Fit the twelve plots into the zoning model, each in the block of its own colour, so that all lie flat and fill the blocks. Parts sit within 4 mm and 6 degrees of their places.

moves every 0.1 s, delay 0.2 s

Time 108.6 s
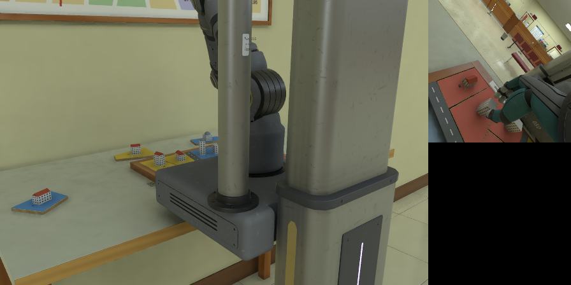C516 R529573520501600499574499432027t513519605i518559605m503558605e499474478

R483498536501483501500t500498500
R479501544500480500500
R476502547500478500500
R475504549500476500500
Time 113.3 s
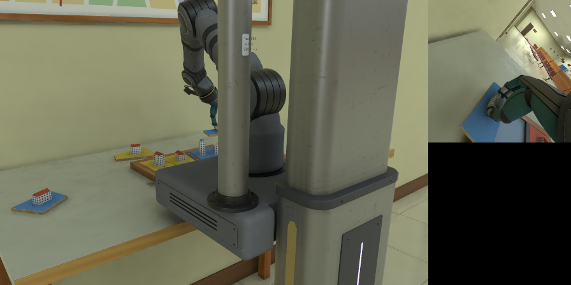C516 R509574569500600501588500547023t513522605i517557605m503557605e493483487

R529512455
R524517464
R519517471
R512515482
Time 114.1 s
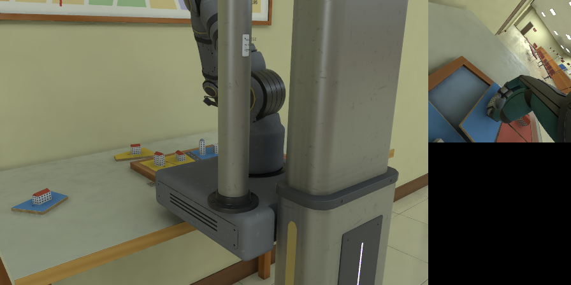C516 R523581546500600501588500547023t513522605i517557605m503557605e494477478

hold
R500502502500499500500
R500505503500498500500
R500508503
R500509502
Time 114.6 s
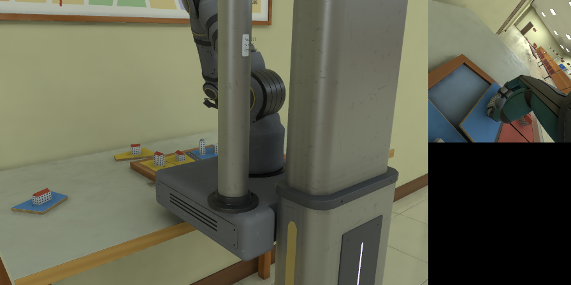C516 R523582546500600500588500547023t513522605i517557605m503557605e493477479

R500508501
R501507500
hold
hold
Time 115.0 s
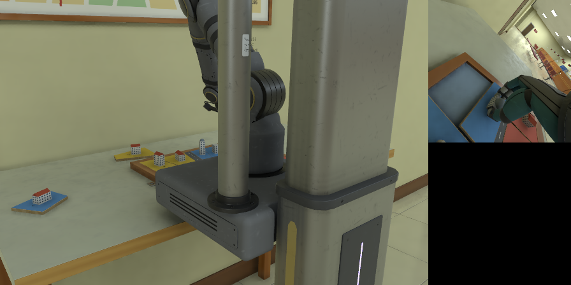C516 R523585547500600500588500548023t513522605i517557605m503557605e492479481

hold
R500501500t500504500i500498500m500498500
Rt500501500i500499500m500499500
R500500500t500499500i500501500m500501500
R500496500t500499500i500501500m500502500
R500485500t500498500i500502500m500502500
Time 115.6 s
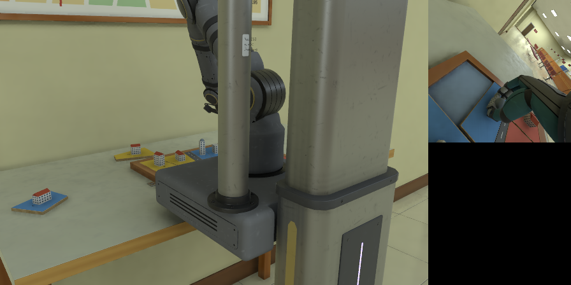C516 R523586546500600500588500548024t513521605i518557605m503557606e492480481

R500474501t500497500i500503500m500503500
R500471503500499500500t500497500i500504500m500503500
R498475506500497500500t500499500i500501500m500501500
R495484513500495500500t500494500i500506500m500506500
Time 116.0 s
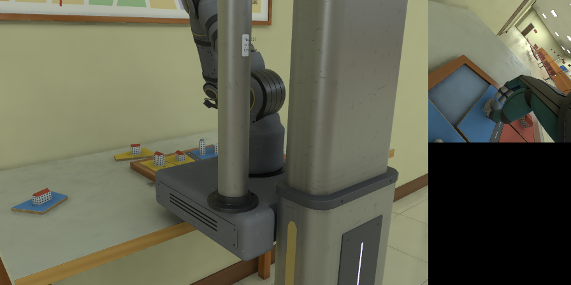C516 R523579547500600501588500548029t513518605i518560605m503560606e495476477

R491491522500491500500
R487496534500486500500
R483499544500482500500
R479500549500478500500
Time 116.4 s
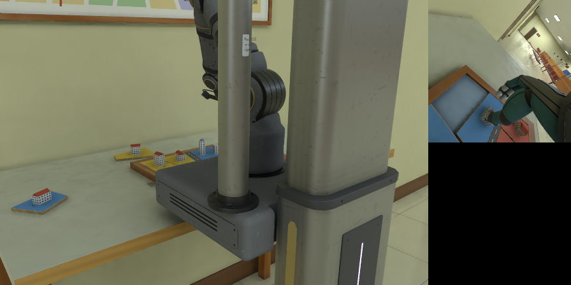C516 R521575553500600500583500556040t513513605i518566605m503566606e497475478

R477501551500477500500
R477501549500476500500
R477501547501475500500
R476500544501475500500
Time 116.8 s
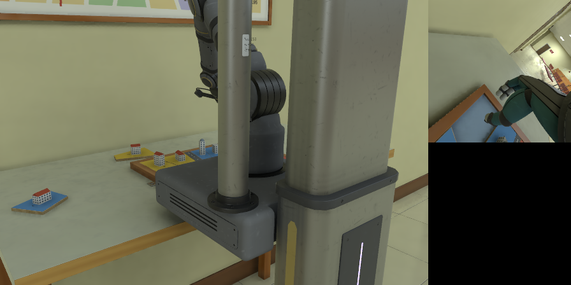C516 R514575569500600500566500576041t513513605i518566605m503566606e498480486

R476500542501475500500
R476500539500475501500
R476500536500475501500
R476500532501475501500
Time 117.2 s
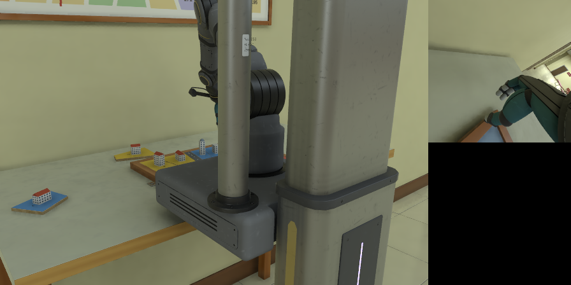C516 R505575584501600500541500591041t513513605i518566605m503566606e502484494

R476501529501475500500
R476501526501475500500
R475501524500475501500
R475500520500476501500
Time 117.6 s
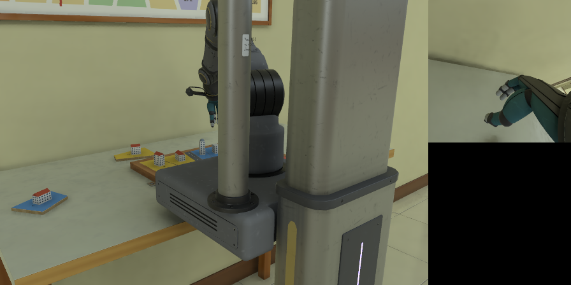C516 R497576594501600500513500599041t513513605i518566605m503566606e509490501

R476500517500476501500
R476500514500475501500
R476500511500475501500
R476500508500475501500
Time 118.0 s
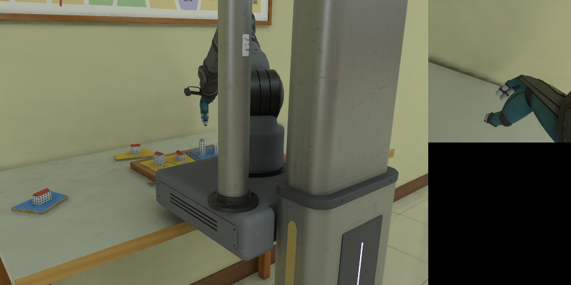C516 R489576600501600500484500599041t512513605i518566605m503566606e516496507

R475500505501476501500
R476500502501476501500
R476500500501476500500
R475500496500475500500
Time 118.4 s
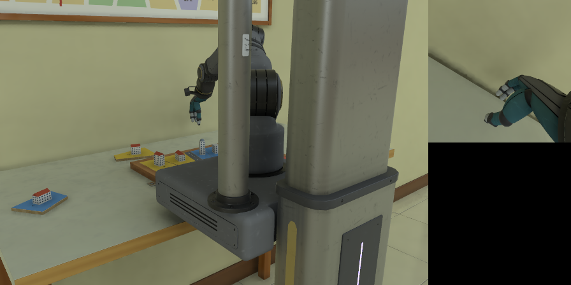C516 R480576602500600500457500590041t512513605i518566605m503566606e521504511

R475501493500475500500
R475501490500475501500
R475501487500476501500
R475501484500476500500
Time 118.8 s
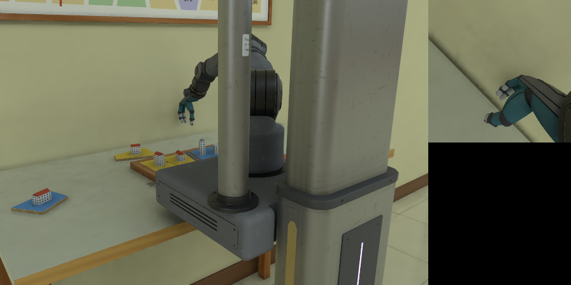C516 R472576601501600500433500574041t513513605i518566605m503566606e522511513

R474501481500476500500
R474500478500475500500
R474500475499475500500
R474500472499475500500
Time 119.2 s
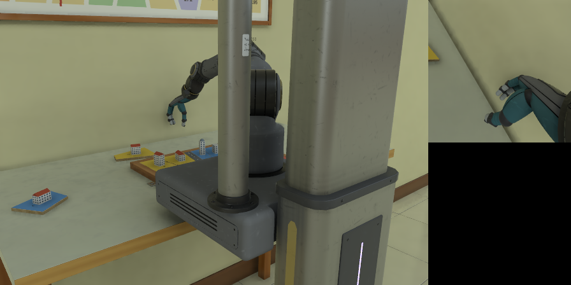C516 R463577595500600501415500552041t512513605i518566605m503566606e521514514

R474501469500476500500e499505502
R474501466500476500500
R475500463500476500500
R475500460499476500500
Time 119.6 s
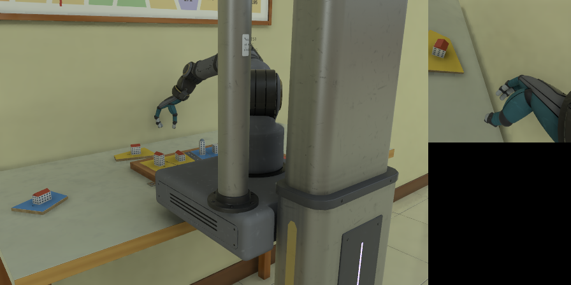C516 R454577585501600501403500526041t513513605i518566605m503566606e520516515

R474500457499475500500
R474500454499475501500
R474500452500476501500
R475501450500477500500
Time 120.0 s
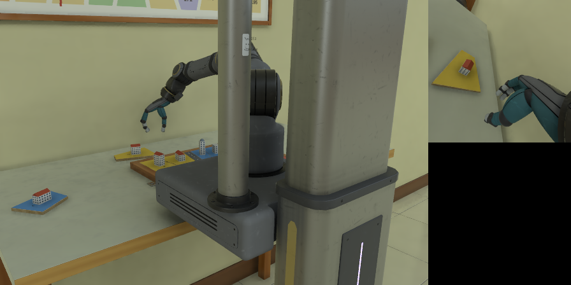C516 R446577571500600500400500497041t512513605i518566605m503566606e520515514

R476501451500478500500
R480502457499481500500
R485502467499485500500
R491502480
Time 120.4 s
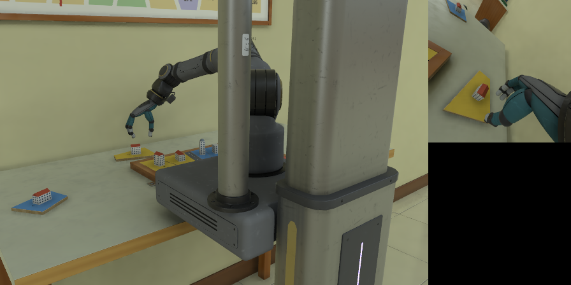C516 R437578554500600501404500471041t513513605i518566605m503566606e519513514

R496501490
hold
hold
hold
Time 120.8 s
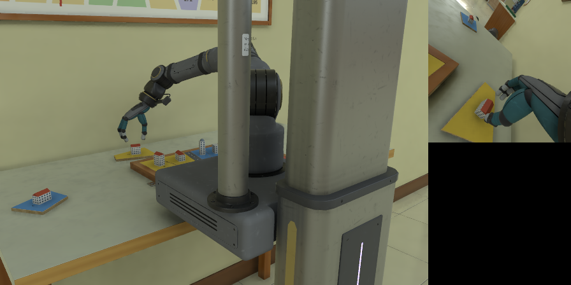C516 R435578549500600500407500464041t512513605i518566605m503566606e518513514

R502510500
R502520499t500502500i500498500m500498500
R502526499
R501524499t500506500i500497500m500496500
R501518500t500507500i500495500m500494500
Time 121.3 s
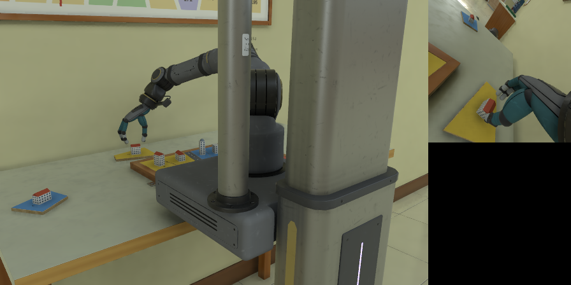C516 R435582549500600500407500464040t513513605i518566605m503566606e518515514

R500511500i500495500m500494500
R500506500t500506500i500495500m500494500
Rt500506500i500495500m500499500
Rt500501499i500495500
